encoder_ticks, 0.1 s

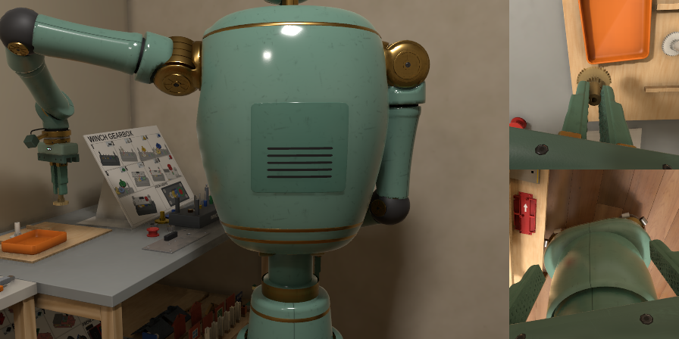R joints 5 2 -43 90 34 -106 76, 282 -39 683, 0 0 -100, 0 -100 0, 110. L joints 53 113 -81 113 111 -65 -20, 231 568 943, 0 0 -100, 62 79 0, 12. Torso joints 365. Base. Camera -1127 108 1202, 99 -3 -15, -3 -100 0
2100,2071,1564,3069,2439,840,2915,110,2648,3329,1132,3329,3316,1306,1817,12,365,0,0,2048

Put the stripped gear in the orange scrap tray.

2100,2071,1564,3070,2439,839,2916,110,2645,3358,1074,3259,3356,1365,1776,0,365,0,0,2048
